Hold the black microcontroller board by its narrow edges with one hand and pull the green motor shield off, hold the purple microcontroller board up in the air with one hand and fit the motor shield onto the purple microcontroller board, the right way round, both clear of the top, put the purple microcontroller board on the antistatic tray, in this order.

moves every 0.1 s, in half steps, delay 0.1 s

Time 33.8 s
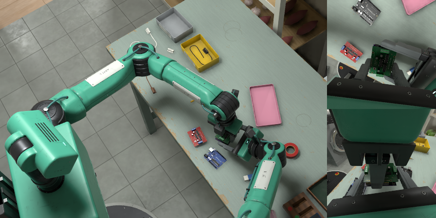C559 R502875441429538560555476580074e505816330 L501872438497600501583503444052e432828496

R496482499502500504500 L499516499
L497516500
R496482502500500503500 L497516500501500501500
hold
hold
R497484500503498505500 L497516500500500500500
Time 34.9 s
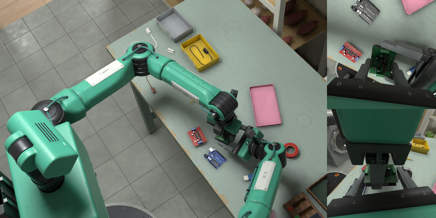C559 R502874441429536560555476580075e505817329 L501872438499600500582501443052e431829496

R497492500499500499500 L499508499500500503500
R497498500497500497500 L499504499502500504500
R497502500 L499498499
R496504499497500497500 L499496499
hold
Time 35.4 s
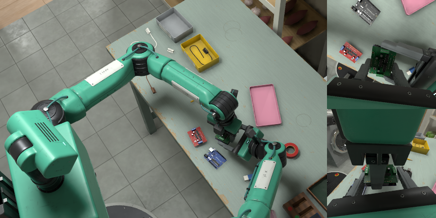C559 R502874441429536560555476580074e505815330 L501872438499600500583501444052e431828496

R497504497 L497498497
L498502496501500501500
R497502497
L499502499
hold
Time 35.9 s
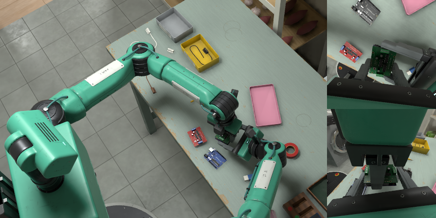C559 R502874441429537560555476580074e505815330 L501872438498600500583502444052e431828496

hold
R496498499 L499506499
R496496499500500500500 L499510499
R496492499 L499514499
R496488499500500503500 L499516499
R496486499 L499518499
R496484499502500504500 L497520500
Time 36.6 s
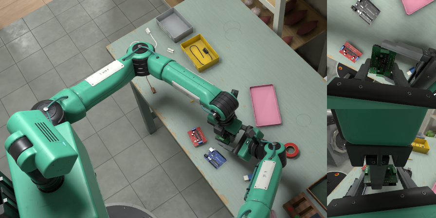C559 R502874441429537560555476580074e505815330 L501872438498600500582502443052e431828496

L497520500501500499500
R496484502502500504500
hold
hold
R496484499502500507500 L499520499499500499500
hold
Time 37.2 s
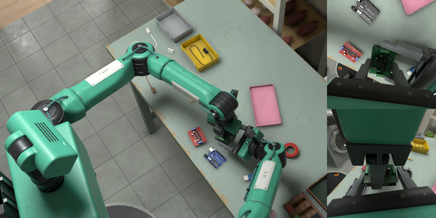C559 R502874441429536560555476580074e505816330 L501872438499600500582501443052e431828496

L497518500500498497500
L497516500501498499500
R497488500499500501500 L497514500501498501500
R497492500499500499500 L500508500503500505500
R497498500497500497500 L500502500
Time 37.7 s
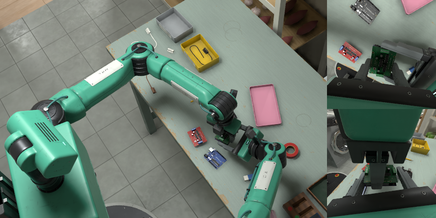C559 R502874441428536560555476580074e505816330 L501872438500600499583500444052e430829497

R497502500 L499498499
R496504499497500497500 L497498497
L497498497501500501500
R497502497
R499500499 L499502499
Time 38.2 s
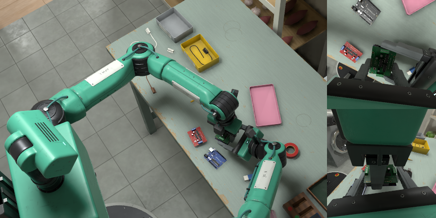C559 R502874441429536560555476580074e505816330 L501872438498600500583502444052e431828496

hold
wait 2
R496500499499500499516
hold
hold
R500500497
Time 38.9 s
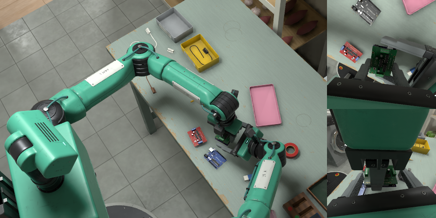C559 R502874441429537560555476580090e505816330 L501872438498600501583502444052e431828496

R504498493
R512498487
R525496474
R542494462
R549490450e502496480 L503498503500498500500
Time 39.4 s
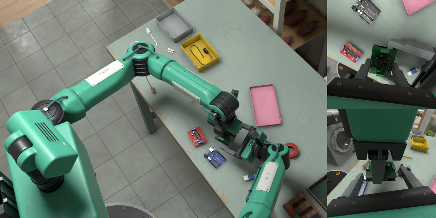C559 R506874438429538560555476580090e505815329 L501872438498600501583502444052e431828496

R550486443 L510500509500492500500
R549484439 L524502521501486499500
R542484438 L540504536501476499500
R532486446 L554506548501470499500
R519488461 L560506556500466497500
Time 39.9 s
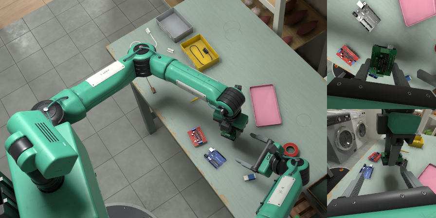C559 R518870423429538560555476580090e507814320 L508873444497600500589503455052e432828495

R509492478 L563506559501464496500
L565506560503462497500
L564508557503464497500
R499498499 L564510554503468497500
L560516550501472496500
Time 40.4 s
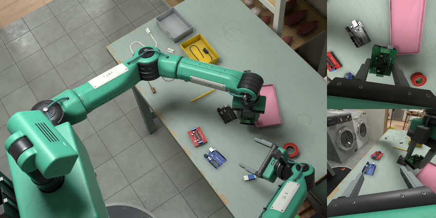C559 R520869419429537560555476580090e507813317 L525876458498600500599502485052e437827490

L556522542500476497500
L550526534501480499500
L546526530501484499500
L537520525503490497500
L525514517503494497500
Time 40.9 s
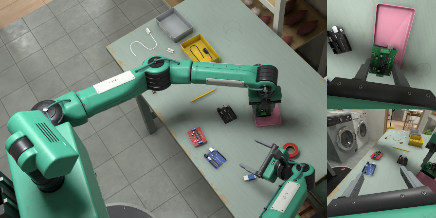C559 R521869419429537560555476580090e507813317 L539883468498600500600502504052e446826478

L512506508501496499500
L503500503
hold
hold
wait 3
L494498500
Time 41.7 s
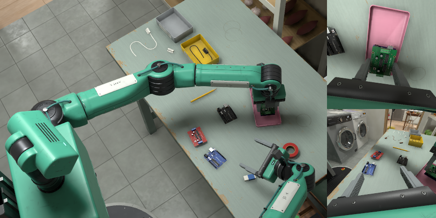C559 R521869419429537560555476580090e507813317 L542885470499600500600501507052e449826473

R496498502
hold
hold
hold
L498506496500498500500
L498514493
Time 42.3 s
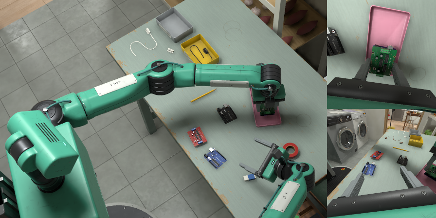C559 R520869419429537560555476580090e507813317 L541885470499600500600501507052e448826473

L499524492500498500500
L498530493501498499500
L497528495
L497520497
L497512500
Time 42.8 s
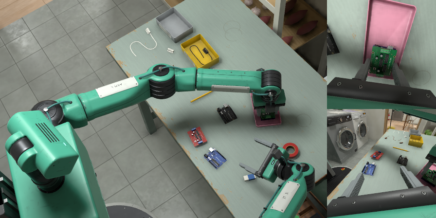C559 R520869419429537560555476580090e507813317 L542891469499600501600501509052e449829471

L496506499
L496502499
R499500499 L496502499500500500500
hold
hold
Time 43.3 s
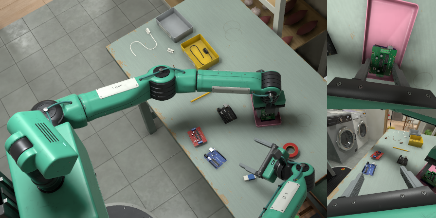C559 R520869419429537560555476580090e507813317 L542893469499600500600501509052e449829470

L496502499500500500510
L496500499500500500509
hold
L497494500
L497488500
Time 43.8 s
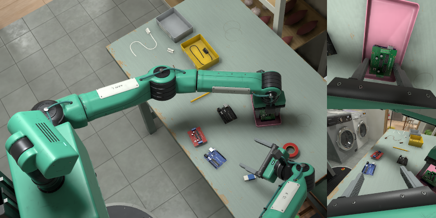C559 R521870419429537560555476580090e507814317 L542894469499600500600501509061e449830470

L496476499
L496452499
L497430497
L499410499
L496406499500498500519
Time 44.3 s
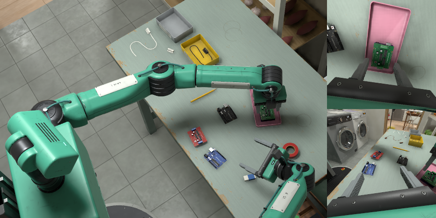C559 R521870419429537560555476580090e507813317 L542883468499600500600501508061e449825472

L496420499
L496446499500500500500
R497498500 L497474500
Re499498513 L497490500
hold
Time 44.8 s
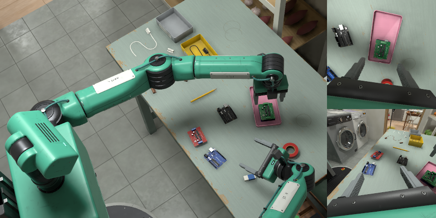C559 R520870419429537560555476580090e507813317 L542868469499600500600501509080e449817474

hold
hold
hold
hold
hold
